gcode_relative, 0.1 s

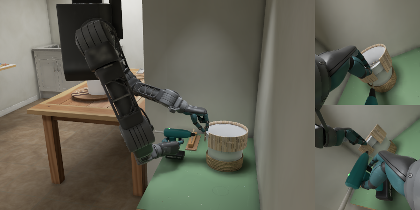R 347 108 115, 34 94 -8, 94 -34 -2, 34, tips 14 16 124, 14 84 125, 6 45 63, -10 44 56. L 485 61 181, 36 -12 -93, -92 11 -37, 0, tips 17 -39 124, 17 -54 125, 6 -45 63, -10 -43 56. Camera 137 -1215 735, 9 95 -31, 99 -10 -2

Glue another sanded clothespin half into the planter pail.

T1 G91 G1 X0.0 Y0.0 Z0.0 A0.0 B0.0 C0.0 S18.8
T2 G91 G1 X1.1 Y-0.3 Z-0.2 A-0.3 B-1.6 C0.0 S0.0
